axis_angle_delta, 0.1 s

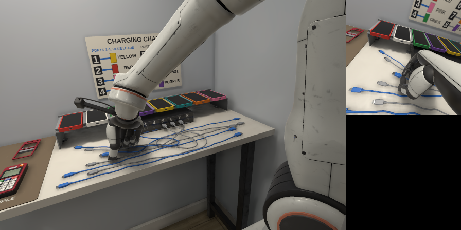R 533 258 -3, 6 31 -95, 96 -27 -2, 0, tips 25 56 154, 26 77 156, 9 62 105, -14 57 93, -30 56 84. Base. Camera -71 268 343, 87 -34 -36, -39 -92 -7

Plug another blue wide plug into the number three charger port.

position: -0.1 -0.1 -0.7; rotation: -0.14 0.97 -0.20 0.5; thumb: 0.1 0.5 -0.2; index: 0.1 -0.5 -0.2; middle: 0.0 0.0 -0.1; ring: 0.0 0.0 -0.1; little: 0.0 0.0 -0.1
